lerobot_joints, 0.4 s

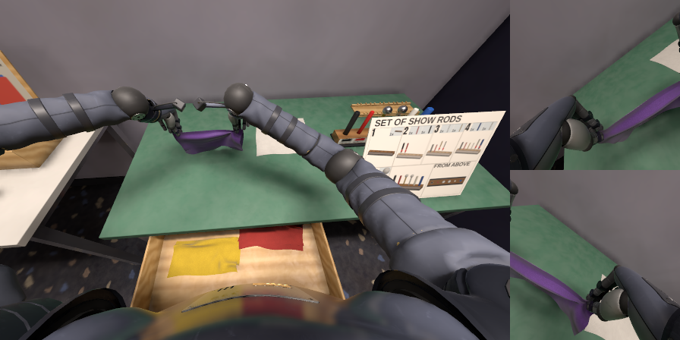R joints 62 6 -58 86 22 -91 57, 622 38 958, 7 3 -100, 100 2 7, 0, tips 15 37 125, 22 48 125, 5 48 126, -13 47 122, -27 49 109. L joints 101 54 -110 103 57 -53 66, 618 251 959, 7 -3 -100, -100 -3 -7, 0, tips 15 -36 126, 21 -49 125, 4 -49 126, -13 -47 121, -27 -49 110. Torso joints 678. Base. Head -3 54. Camera 126 -3 1379, 58 -3 -81, -5 -100 0
{"right_j1.pos": 62.3, "right_j2.pos": 6.0, "right_j3.pos": -58.5, "right_j4.pos": 86.3, "right_j5.pos": 21.9, "right_j6.pos": -90.7, "right_j7.pos": 57.4, "right_grip.pos": 0, "right_thumb_x.pos": 14.6, "right_thumb_y.pos": 36.9, "right_thumb_z.pos": 125.3, "right_index_x.pos": 22.3, "right_index_y.pos": 48.4, "right_index_z.pos": 125.1, "right_middle_x.pos": 5.4, "right_middle_y.pos": 48.3, "right_middle_z.pos": 126.1, "right_ring_x.pos": -12.8, "right_ring_y.pos": 46.6, "right_ring_z.pos": 121.6, "right_little_x.pos": -27.4, "right_little_y.pos": 49.1, "right_little_z.pos": 109.4, "left_j1.pos": 101.0, "left_j2.pos": 53.7, "left_j3.pos": -110.1, "left_j4.pos": 103.1, "left_j5.pos": 56.5, "left_j6.pos": -53.3, "left_j7.pos": 66.2, "left_grip.pos": 0, "left_thumb_x.pos": 14.5, "left_thumb_y.pos": -35.9, "left_thumb_z.pos": 125.6, "left_index_x.pos": 21.1, "left_index_y.pos": -49.4, "left_index_z.pos": 125.2, "left_middle_x.pos": 3.9, "left_middle_y.pos": -48.8, "left_middle_z.pos": 126.2, "left_ring_x.pos": -12.6, "left_ring_y.pos": -46.8, "left_ring_z.pos": 121.2, "left_little_x.pos": -27.4, "left_little_y.pos": -48.8, "left_little_z.pos": 109.6, "t1.pos": 678.1, "forward.pos": 0.0, "left.pos": 0.0, "turn_left.pos": 0.0, "pan.pos": -3.0, "tilt.pos": 54.3}

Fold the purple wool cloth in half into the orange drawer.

{"right_j1.pos": 62.3, "right_j2.pos": 6.0, "right_j3.pos": -58.5, "right_j4.pos": 86.5, "right_j5.pos": 21.9, "right_j6.pos": -90.8, "right_j7.pos": 57.5, "right_grip.pos": 0, "right_thumb_x.pos": 17.7, "right_thumb_y.pos": 61.8, "right_thumb_z.pos": 115.5, "right_index_x.pos": 19.1, "right_index_y.pos": 36.8, "right_index_z.pos": 120.1, "right_middle_x.pos": 4.4, "right_middle_y.pos": 41.4, "right_middle_z.pos": 122.0, "right_ring_x.pos": -12.8, "right_ring_y.pos": 46.5, "right_ring_z.pos": 121.6, "right_little_x.pos": -27.4, "right_little_y.pos": 49.3, "right_little_z.pos": 109.4, "left_j1.pos": 100.9, "left_j2.pos": 54.0, "left_j3.pos": -110.0, "left_j4.pos": 103.6, "left_j5.pos": 55.9, "left_j6.pos": -53.3, "left_j7.pos": 66.6, "left_grip.pos": 0, "left_thumb_x.pos": 17.7, "left_thumb_y.pos": -63.3, "left_thumb_z.pos": 114.7, "left_index_x.pos": 19.6, "left_index_y.pos": -35.6, "left_index_z.pos": 119.3, "left_middle_x.pos": 4.7, "left_middle_y.pos": -41.0, "left_middle_z.pos": 122.1, "left_ring_x.pos": -12.6, "left_ring_y.pos": -46.7, "left_ring_z.pos": 121.3, "left_little_x.pos": -27.3, "left_little_y.pos": -48.8, "left_little_z.pos": 109.6, "t1.pos": 678.2, "forward.pos": -104.2, "left.pos": 0.0, "turn_left.pos": -0.1, "pan.pos": -3.0, "tilt.pos": 54.3}
